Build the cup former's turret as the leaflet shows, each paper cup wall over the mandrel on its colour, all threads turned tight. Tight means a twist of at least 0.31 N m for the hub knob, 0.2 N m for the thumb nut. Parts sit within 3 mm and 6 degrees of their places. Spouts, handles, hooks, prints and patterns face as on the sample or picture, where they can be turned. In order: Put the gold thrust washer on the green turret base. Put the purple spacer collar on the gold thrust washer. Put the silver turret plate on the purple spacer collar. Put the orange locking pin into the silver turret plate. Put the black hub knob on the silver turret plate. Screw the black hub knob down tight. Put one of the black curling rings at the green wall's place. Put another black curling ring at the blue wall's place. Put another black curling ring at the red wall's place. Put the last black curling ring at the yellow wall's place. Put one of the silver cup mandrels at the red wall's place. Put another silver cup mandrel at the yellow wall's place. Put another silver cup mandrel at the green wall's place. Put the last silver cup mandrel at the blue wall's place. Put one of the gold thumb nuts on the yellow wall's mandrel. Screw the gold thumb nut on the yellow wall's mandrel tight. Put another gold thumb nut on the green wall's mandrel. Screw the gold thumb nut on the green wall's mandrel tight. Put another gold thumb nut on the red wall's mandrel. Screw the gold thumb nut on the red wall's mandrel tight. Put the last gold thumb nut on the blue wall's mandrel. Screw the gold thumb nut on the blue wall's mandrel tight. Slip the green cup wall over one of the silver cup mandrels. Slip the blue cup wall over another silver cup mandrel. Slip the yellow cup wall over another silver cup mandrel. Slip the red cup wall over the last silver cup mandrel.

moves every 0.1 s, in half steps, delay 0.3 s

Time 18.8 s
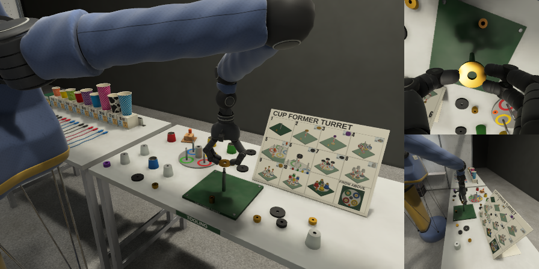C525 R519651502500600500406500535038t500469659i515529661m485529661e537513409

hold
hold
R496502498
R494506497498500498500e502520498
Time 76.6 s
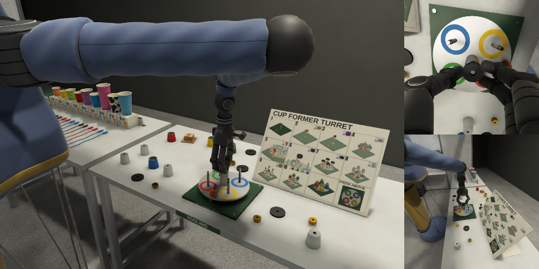C525 R518653502501600499447500415027t500475676i515525678m485524678e538526406

R498496500500578498500t500511496m500490497
R498498498502596498500
R498498498502598498500
R498498498500598498500e500502496
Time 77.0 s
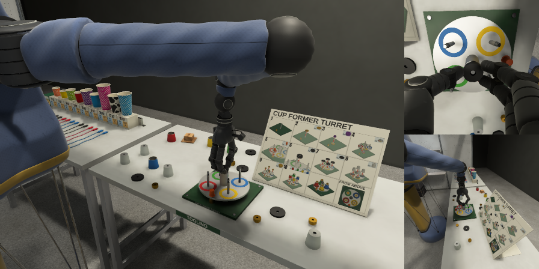C525 R518653502501600499430500429027t500475676i515525678m485524678e538527406

R498498498500596498500
R498498498502598498500
R496498498502598498500e501508492
R496498498500598498500
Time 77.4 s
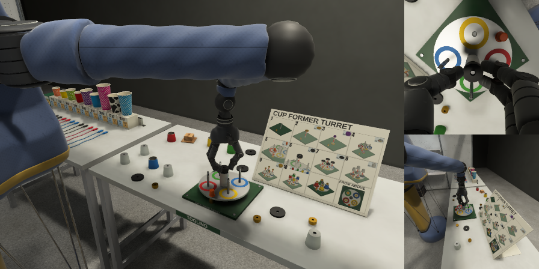C525 R519653502501600499400501493027t500475676i515524677m485524678e538529405

R496498500500598500500
R496496498502596498500e501510494
R496498498502598498500
R494498497500598498500
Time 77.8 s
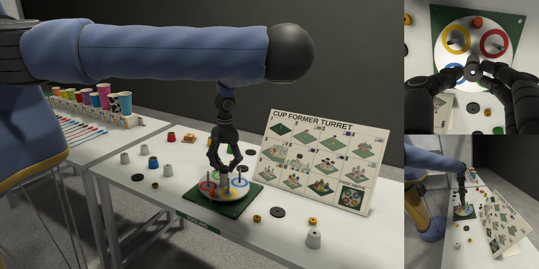C525 R519653501501600499420502560027t500475676i515524677m485524678e538530405

R494498499500598498500e500506498
R494498499500598498500
R494496499502598498500
R496498500502598498500
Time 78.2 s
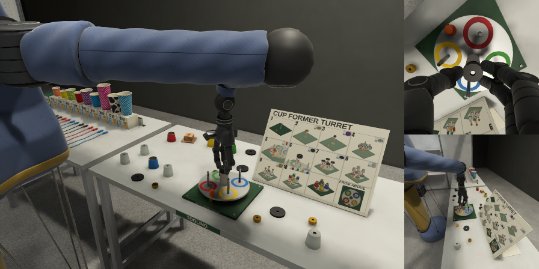C525 R518653501501600499480501598027t500475676i515524677m485524678e538532403

R494498501502598498500e500504500
R494496501502596500500
R496496501502596500500
R496498501500570500500
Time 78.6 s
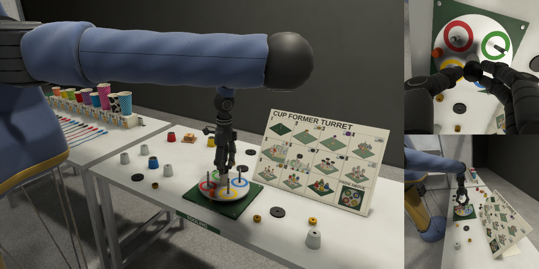C525 R518654501502600499550500587027t500475676i515524677m485524678e538534403

R496496500500532498500
hold
R496498500
hold
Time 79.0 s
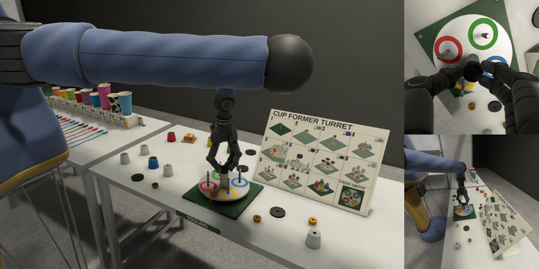C525 R518653501501600499589500545027t500475676i515524677m485524678e538535403

hold
R496496500500498500500t500508498i500494499m500493499e500492498
R496494500500494502500t500502500i500498500m500498500e500494500
R496492500500488502500t500499500i500501500m500501500
R496490498502476502500t500498499i500502499m500502499
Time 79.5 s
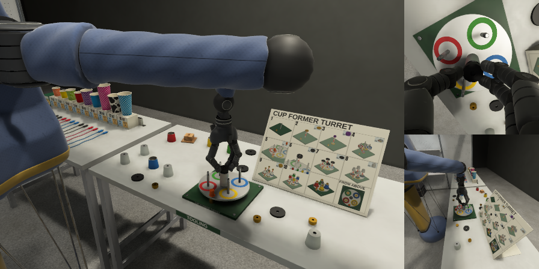C525 R518653501502600499589499545027t500475676i515524677m485524678e538535403

R498490498502448502500t500497499i500503499m500503499
R498492498500420500500t500495500i500504500m500505500
R498494500500406500500i500504500m500505500e500494500
R498496500500404500500t500496501
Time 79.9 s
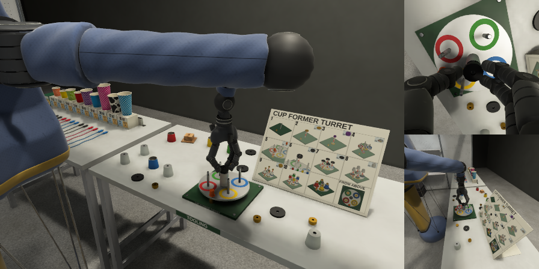C525 R518653501500600499585500553031t500473676i515527678m485526679e538534402

R500498498500402500500i500501500e500494500
R500498498500404500500
R500496500500402500500
R500496498500402500500i500500501e500492498
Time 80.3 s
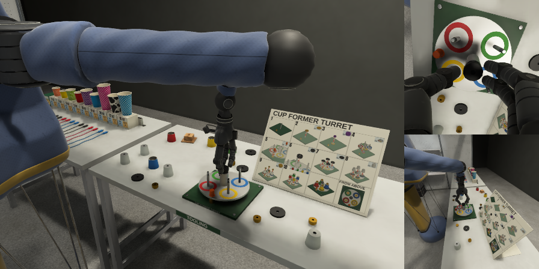C525 R518652501500600500536500593040t500468676i515531677m485531678e538533402

R500496500500402500500
R500496502500404500500
R498498502500402500500e500498502
R498498502500404500500
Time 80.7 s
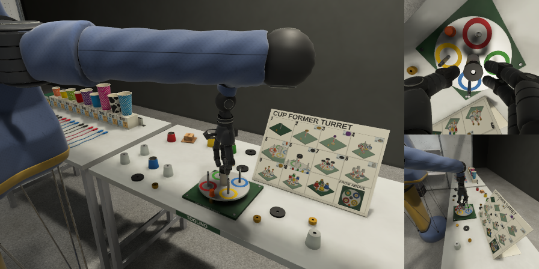C525 R518652500500600500465500594042t500467677i515531678m485532678e538531402

R498496502500402500500e499492506
R498496502500404500500
R498496502500402500500
R496498500500404500500e500494502
